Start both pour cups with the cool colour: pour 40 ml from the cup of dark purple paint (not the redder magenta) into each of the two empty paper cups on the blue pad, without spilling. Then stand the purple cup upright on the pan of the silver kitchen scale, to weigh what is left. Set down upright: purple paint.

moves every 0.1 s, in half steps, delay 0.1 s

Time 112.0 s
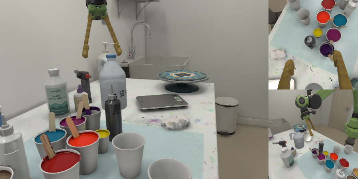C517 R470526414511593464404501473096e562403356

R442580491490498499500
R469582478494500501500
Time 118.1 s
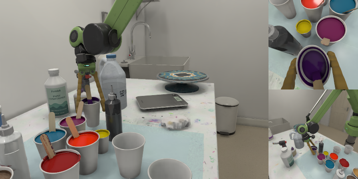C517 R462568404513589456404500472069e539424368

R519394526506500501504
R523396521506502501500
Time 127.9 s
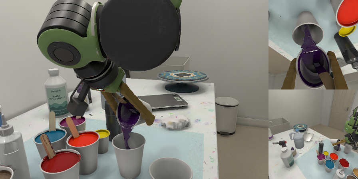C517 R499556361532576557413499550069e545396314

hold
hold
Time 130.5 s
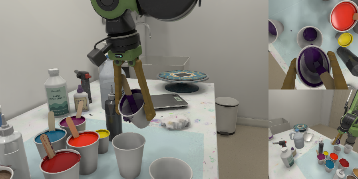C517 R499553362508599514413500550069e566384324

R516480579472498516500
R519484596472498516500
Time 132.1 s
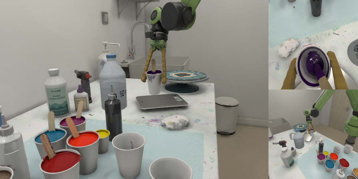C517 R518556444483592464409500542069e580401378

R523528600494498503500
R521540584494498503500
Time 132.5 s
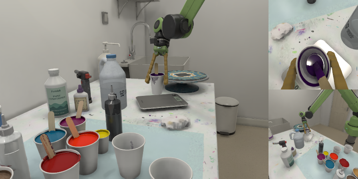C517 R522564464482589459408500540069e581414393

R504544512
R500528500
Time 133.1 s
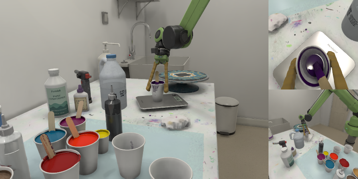C517 R523573467481589459409500541069e580422400

hold
R500500498500498500527
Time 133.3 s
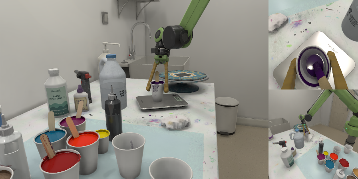C517 R523573467481589459409500541069e580422400

hold
R498500498500500500500
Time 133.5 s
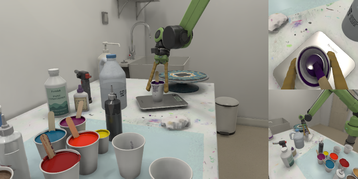C517 R523573467482589459408500540071e580422400

hold
hold
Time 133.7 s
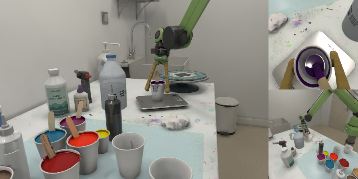C517 R523573467482589459408500540086e579423400

hold
hold
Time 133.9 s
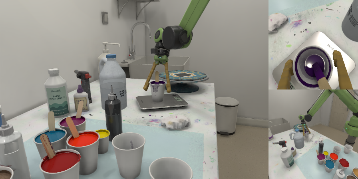C517 R523573467482589459408500540096e579422400

R502490502
R505480507
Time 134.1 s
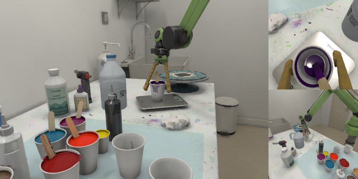C517 R523573467482589459408500540096e579422400

R508462515
R511444523
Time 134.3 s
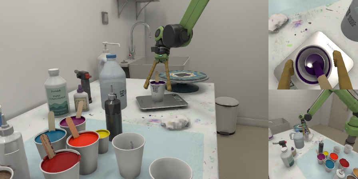C517 R523571468482589459408500540096e580422400

R514426532
R519414538
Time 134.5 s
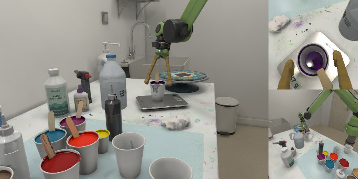C517 R525564471482589458408500540096e582420399

R517416536
R516426530
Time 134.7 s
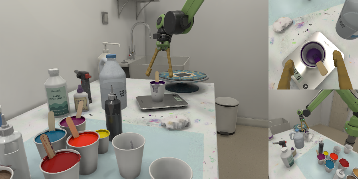C517 R527555475482589458408500540096e584416397

R511446521
R508464513
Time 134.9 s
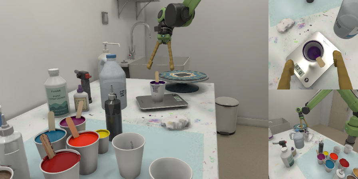C517 R528548478482589459408500540096e586414396

R503482506
hold
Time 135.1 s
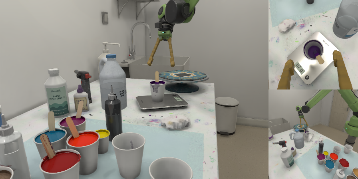C517 R529545479482589459408500540096e587412395

hold
hold
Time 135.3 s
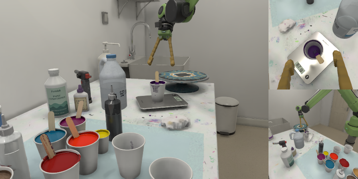C517 R529545480482589459408500540096e587412395

hold
hold
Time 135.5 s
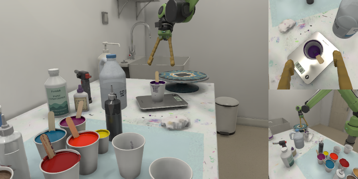C517 R529545480482589459408500540096e587412395

hold
hold
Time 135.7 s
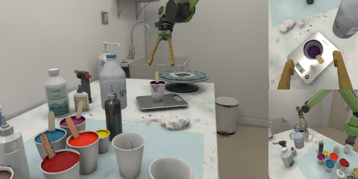C517 R529545480482589459408500540096e587412395

hold
hold
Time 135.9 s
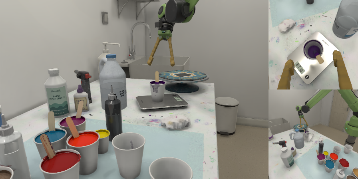C517 R529545480482589459408500540096e587412395

hold
hold
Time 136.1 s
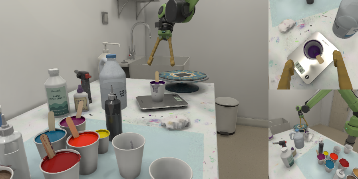C517 R529545480482589459408500540096e587412395

hold
hold
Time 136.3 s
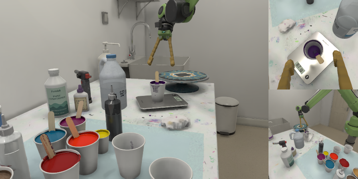C517 R529545480482589459408500540096e587412395

hold
hold
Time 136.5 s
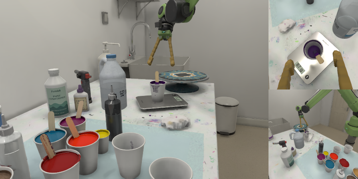C517 R529545480482589459408500540096e587412395

done
